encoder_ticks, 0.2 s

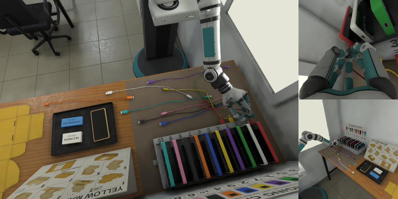R joints -6 48 88 144 38 39, 867 179 922, 86 46 -23, -32 12 -94, 0, tips 0 -6 143, 18 -5 145, 10 4 146, 1 3 148, -7 -1 151. Torso joints 574. Base. Camera 977 -294 1599, -38 6 -92, 20 98 -2
1978,2595,3054,3685,2478,2496,0,0,-6,143,18,-5,145,10,4,146,1,3,148,-7,-1,151,574,0,0,2048

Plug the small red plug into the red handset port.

1979,2607,3030,3676,2474,2507,26,0,9,133,-6,2,129,-12,-17,124,18,-24,124,29,9,124,574,0,0,2048
